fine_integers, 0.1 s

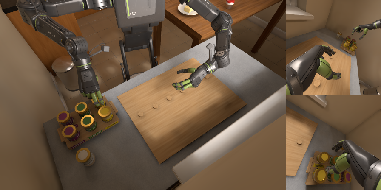R 533 -294 1044, 1 0 -100, 100 7 1, 68, tips 15 5 125, 24 89 126, 6 89 125, -10 40 66, -21 40 59. L 494 92 993, -45 -75 -49, -86 51 0, 73, tips 15 -3 124, 23 -91 126, 6 -91 125, -10 -40 66, -21 -39 60. Base. Camera 979 -170 1650, -55 9 -83, 22 97 -4
53300,-29414,104448,21407,22976,125,6828,1513,547,12467,2392,8877,12582,624,8874,12499,-1019,3997,6596,-2122,3953,5939,49371,9187,99317,10555,-18667,6233,7291,1452,-271,12399,2348,-9051,12556,641,-9074,12479,-982,-4017,6596,-2109,-3884,5959,0,0,0

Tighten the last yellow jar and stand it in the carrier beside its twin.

53210,-29345,104532,21404,22976,127,6867,1508,553,12471,2388,8921,12579,625,8881,12495,-1025,3986,6587,-2088,3958,5952,49377,9190,99303,10548,-18657,6246,7311,1460,-280,12402,2356,-9057,12472,645,-9055,12478,-986,-4063,6542,-2082,-3885,5959,-5,0,0
